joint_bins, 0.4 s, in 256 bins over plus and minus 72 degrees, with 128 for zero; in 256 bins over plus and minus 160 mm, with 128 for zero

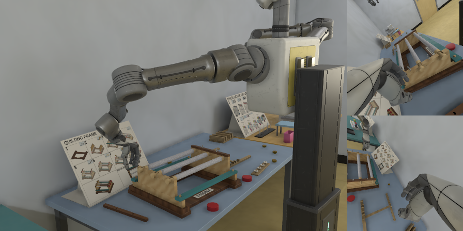R joints 63 106 -58 121 113 -49 -11, 534 -426 534, -1 0 -100, 77 64 0, 31, tips 15 27 134, 25 74 136, 6 74 136, -11 74 131. L joints 51 74 -77 94 125 -44 -77, 545 379 197, 0 -1 -100, -12 99 -1, 30, tips 15 -28 135, 25 -74 136, 6 -74 135, -11 -74 131. Torso joints 932. Base. Camera -598 1245 739, 69 -69 -22, -71 -70 -3

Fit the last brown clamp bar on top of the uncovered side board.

128 128 128 128 128 128 128 75 128 128 128 128 128 128 128 128 128 128 128 128 115 118 135 100 137 121 104 74 128 128 128 128 128 128 128 128 128 128 128 128 127 128 128 128
